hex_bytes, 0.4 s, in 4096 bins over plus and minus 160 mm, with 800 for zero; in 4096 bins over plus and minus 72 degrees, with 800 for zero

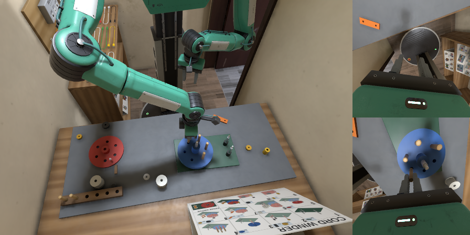R 58 728 396, 0 100 0, -1 0 -100, 10. L 68 670 669, 0 100 0, -94 0 34, 44. Base. Camera 851, 0 83 56, 100 0 0

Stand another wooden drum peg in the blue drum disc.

7F580C812800800800FFF8008008008008008009AA800800800
